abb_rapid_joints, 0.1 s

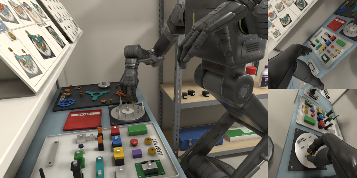R joints 10 42 -23 130 51 -74 -11, 338 -151 789, 0 0 -100, 57 82 0, 5, tips 16 36 125, 24 54 126, 7 57 125, -10 43 56, -22 42 51. L joints 63 89 -27 144 96 -78 33, 302 262 1053, -1 0 -100, -91 41 1, 96, tips 15 12 123, 21 -106 124, 4 -106 125, -13 -107 122, -28 -104 102. Torso joints 259. Base. Camera 648 648 1185, -34 -86 -38, -92 38 -4
T_ROB_R: MoveAbsJ [9.9,42.0,-22.7,129.9,51.4,-74.0,-11.1], vmax, fine, tool0;
T_ROB_R: g_MoveTo 4.7;
T_ROB_R: Set_thumb [15.9,35.6,124.5];
T_ROB_R: Set_index [23.9,54.0,125.6];
T_ROB_R: Set_middle [6.5,56.6,125.3];
T_ROB_R: Set_ring [-9.8,42.6,55.8];
T_ROB_R: Set_little [-22.0,41.5,50.7];
T_ROB_L: MoveAbsJ [62.6,89.3,-27.3,143.7,95.9,-77.6,33.4], vmax, fine, tool0;
T_ROB_L: g_MoveTo 96.0;
T_ROB_L: Set_thumb [15.0,12.0,123.1];
T_ROB_L: Set_index [21.1,-105.7,124.2];
T_ROB_L: Set_middle [4.0,-106.2,125.3];
T_ROB_L: Set_ring [-12.5,-106.9,121.5];
T_ROB_L: Set_little [-28.1,-104.4,102.2];
Set_torso [259.5];
Set_base [0.0,0.0,0.0];

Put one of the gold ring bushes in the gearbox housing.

T_ROB_R: MoveAbsJ [9.2,42.0,-22.9,129.3,50.9,-73.0,-11.6], vmax, fine, tool0;
T_ROB_R: g_MoveTo 0.0;
T_ROB_R: Set_thumb [16.6,47.2,120.4];
T_ROB_R: Set_index [22.0,48.4,123.5];
T_ROB_R: Set_middle [6.1,49.9,122.4];
T_ROB_R: Set_ring [-9.9,42.1,56.0];
T_ROB_R: Set_little [-21.7,41.5,50.7];
